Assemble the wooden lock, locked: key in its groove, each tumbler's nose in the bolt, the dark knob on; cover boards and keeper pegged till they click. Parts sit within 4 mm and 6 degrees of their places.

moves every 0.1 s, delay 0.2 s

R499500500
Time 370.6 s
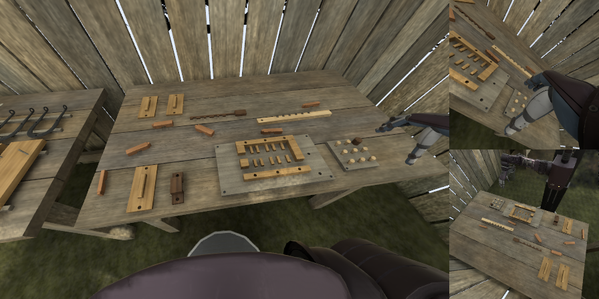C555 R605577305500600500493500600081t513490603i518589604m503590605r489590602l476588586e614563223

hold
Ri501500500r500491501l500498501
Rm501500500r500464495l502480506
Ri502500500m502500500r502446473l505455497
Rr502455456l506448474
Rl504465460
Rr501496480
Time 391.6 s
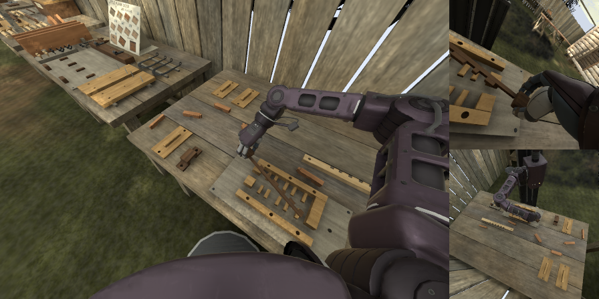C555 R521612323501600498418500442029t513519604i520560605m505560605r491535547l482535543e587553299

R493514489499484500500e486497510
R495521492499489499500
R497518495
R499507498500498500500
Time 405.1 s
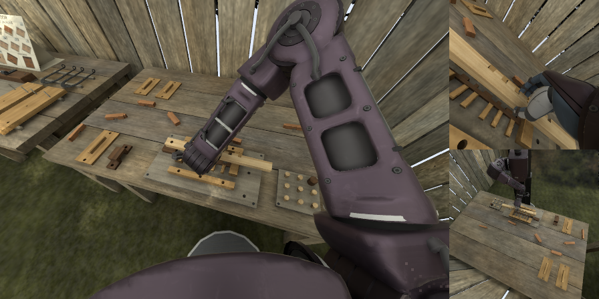C555 R490613322504599514526485595025t512521604i520559605m505559605r491535547l482535543e525524309

R489513491e481510495
hold
hold
hold
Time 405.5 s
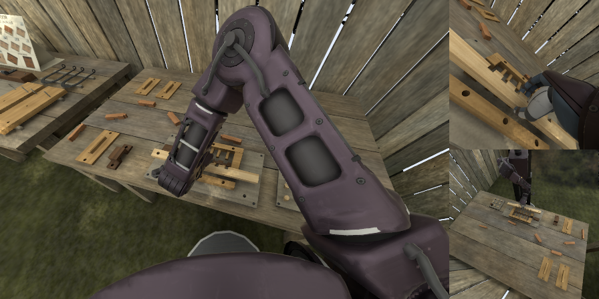C555 R480618314505599516526483595025t512521604i520559605m505559605r491535547l482535543e509527304

R500499499
hold
hold
R501500500
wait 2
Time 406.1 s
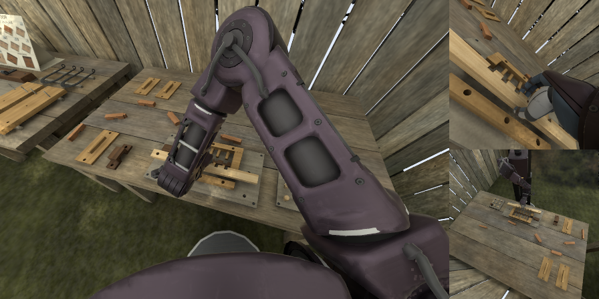C555 R479618314505599516526483595025t512521604i520559605m505559605r491535547l482535543e509527304

hold
R499504499500501498500
R499508499500501497500
R499511499499501496500
R499510499499501497500
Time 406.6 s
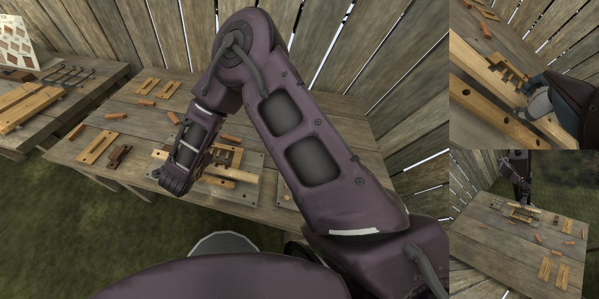C555 R480618314505599516527483595025t512521604i520559605m505559605r491535547l482535543e508527304

R499507498
R499503496500500499500e493501497
R499500494e493498496
R499500495499500500500
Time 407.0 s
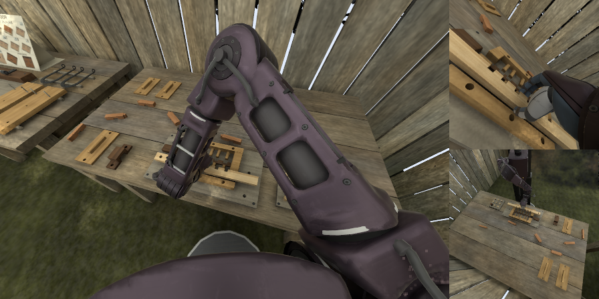C555 R480622314510598515527483595025t512521604i520559605m505559605r491535547l482535543e506531304

R499501498495501501500
R500503501491500502500e521506512
R501503502488500503500e533511518
R501503503488500504500t502515496m500491497r500501500e535514518
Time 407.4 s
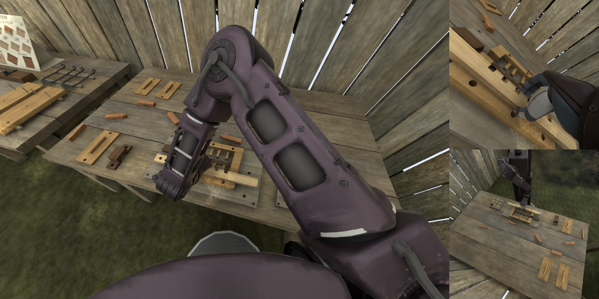C555 R479623313510599513527485595025t512521604i520559605m505559605r491535547l482535543e505531304

R501501502492500503500
hold
hold
hold
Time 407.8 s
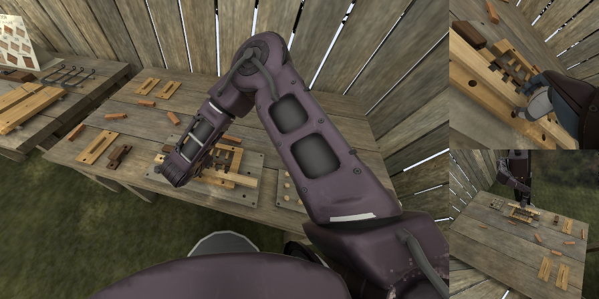C555 R479624313505600499528500596025t512521604i520559605m505559605r491536547l482535543e516535310

R499500500t501508498i500496499m500496499
Rt500501500i500500501m500499500
Rt500498500i500502500m500502500
R500500499t500496500i500504500m500504500
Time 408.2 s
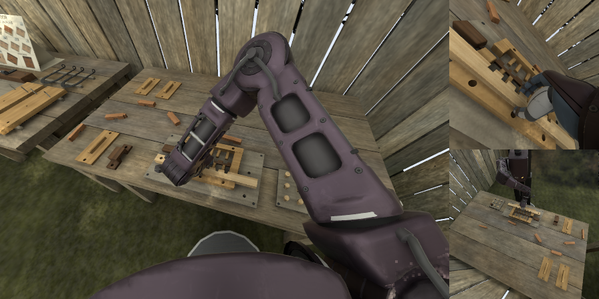C555 R480624313505600498527500596026t512521604i520559605m505559605r491536547l482535543e516535310

Rt500496500i500504500m500505500
Rt500496500i500503500m500503500
hold
Rt500498500i500501500r500499503l500498502
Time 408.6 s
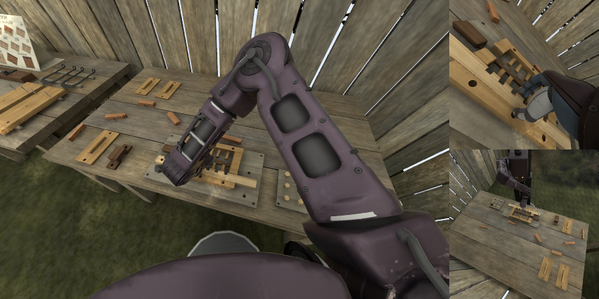C555 R479624314505600498527500596032t512517604i520562605m505562605r491536547l482535543e516535310

R504493502m500501500l500498505e510499503
R512482506r500498506l500499504e524494505
R525479514t501504500i500497500m500498500r500499506l501500505e536486505
R540485523500499501500t501511499i500494499m500494499r500499503l501500502e543480502
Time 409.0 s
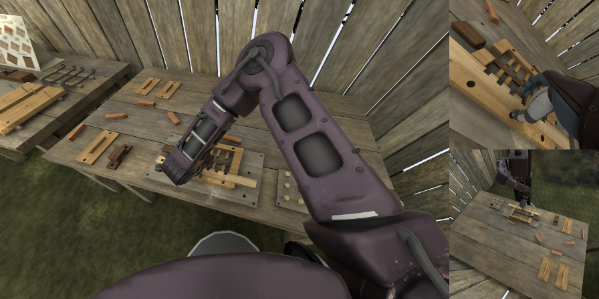C555 R481623314506600498528500596037t512515604i520564606m505564605r491535550l482533546e518535310

R550493529t501504500i500497500m500498500r500500502l501500502e551483501
R553498530t501511498i499494499m500494499r500500499l500500499e553488499
R553500530500499500500t500495500i500502500m500501500r500500501l500500501
R553499531501499500500t499495501
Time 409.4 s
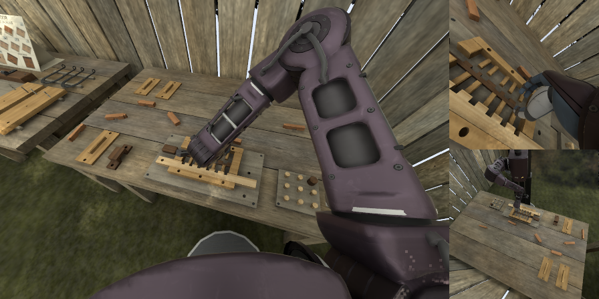C555 R496618323504600498527500596026t513521604i520560605m505561605r491534554l482533549e534528312

R552499531501499501500
R553499531501499501500e566513487
R553499531t500499500e570524483
R553500531501499500500e568530478
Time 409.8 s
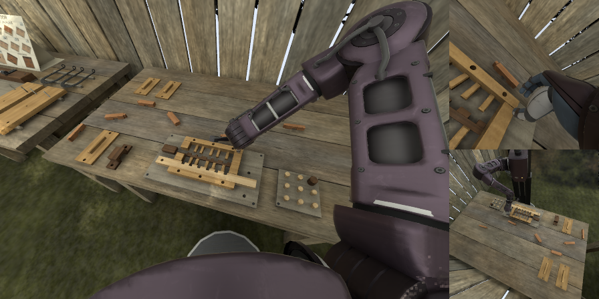C555 R517617336503600499525500597032t512517604i520561605m505561605r491534555l482533550e556527309

R552500531e558529475
R552500531501499501500e550529473
R553499531e542528473
R554499530500499500500e534527475
